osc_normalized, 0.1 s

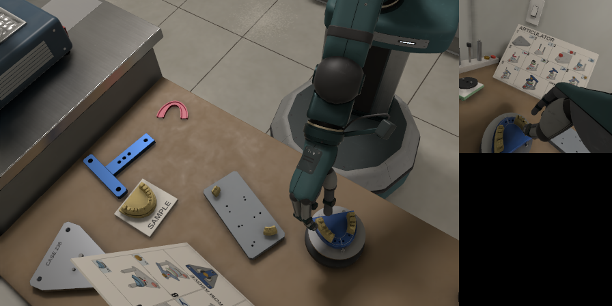R 688 46 101, 21 32 -92, 92 -39 8, 12, tips 15 28 125, 15 66 125, 7 43 74. Camera 987 71 797, -45 -27 -85, -39 92 -9

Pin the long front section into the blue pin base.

[-0.030, -0.064, -0.001, -0.093, 0.000, 0.059, 0.76, 0.000, 0.000, 0.000, 0.000, 0.000, 0.000, 0.000, 0.000, 0.000]
